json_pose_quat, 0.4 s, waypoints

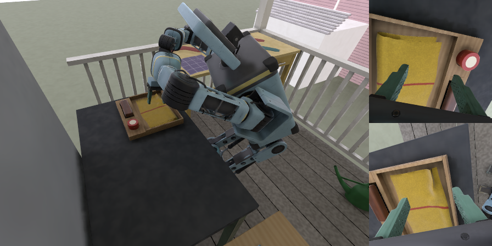R 472 -229 138, 24 10 -97, -89 -37 -26, 70. L 483 7 143, 24 10 -97, 90 36 26, 70. Base. Camera 406 784 706, -6 -73 -68, -100 7 1
{"right": {"position": [0.472, -0.229, 0.138], "rotation": [0.110, -0.823, 0.552, -0.072], "gripper": 0.070}, "left": {"position": [0.483, 0.007, 0.143], "rotation": [0.071, 0.556, 0.821, 0.111], "gripper": 0.070}, "base": [0.000, 0.000, 0.000]}

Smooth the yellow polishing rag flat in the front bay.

{"done": true}
